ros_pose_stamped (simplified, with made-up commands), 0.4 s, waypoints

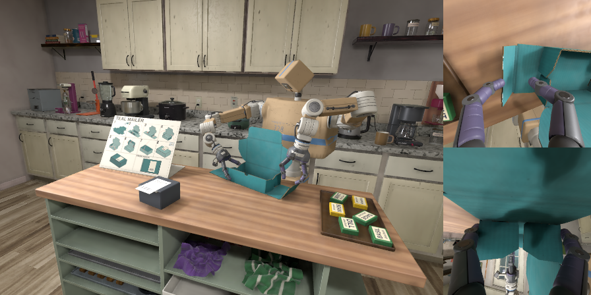R 454 -100 19, -2 79 -61, -100 -3 -1, 126, tips 0 -70 147, 0 82 141. L 460 185 79, 2 -18 -98, 10 -98 18, 41, tips 0 28 146, 0 -30 146. Base. Camera 1371 550 468, -74 -61 -27, -64 77 3
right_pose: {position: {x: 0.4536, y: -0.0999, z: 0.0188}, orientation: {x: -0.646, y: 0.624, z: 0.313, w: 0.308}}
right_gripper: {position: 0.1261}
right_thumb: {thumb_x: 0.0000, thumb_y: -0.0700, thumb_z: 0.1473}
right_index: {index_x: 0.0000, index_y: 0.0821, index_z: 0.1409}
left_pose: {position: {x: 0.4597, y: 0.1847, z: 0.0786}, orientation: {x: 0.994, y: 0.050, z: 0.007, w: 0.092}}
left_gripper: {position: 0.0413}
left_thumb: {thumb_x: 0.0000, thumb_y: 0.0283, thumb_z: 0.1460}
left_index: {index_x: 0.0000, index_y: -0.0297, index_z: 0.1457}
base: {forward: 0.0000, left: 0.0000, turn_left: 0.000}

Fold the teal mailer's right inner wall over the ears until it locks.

right_pose: {position: {x: 0.4533, y: -0.0979, z: 0.0167}, orientation: {x: -0.643, y: 0.628, z: 0.316, w: 0.305}}
right_gripper: {position: 0.1208}
right_thumb: {thumb_x: 0.0000, thumb_y: -0.0555, thumb_z: 0.1510}
right_index: {index_x: 0.0000, index_y: 0.0554, index_z: 0.1497}
left_pose: {position: {x: 0.4612, y: 0.2108, z: 0.0752}, orientation: {x: 0.984, y: 0.049, z: 0.009, w: 0.172}}
left_gripper: {position: 0.0254}
left_thumb: {thumb_x: 0.0000, thumb_y: 0.0285, thumb_z: 0.1454}
left_index: {index_x: 0.0000, index_y: -0.0159, index_z: 0.1442}
base: {forward: -0.0001, left: -0.0001, turn_left: -0.001}
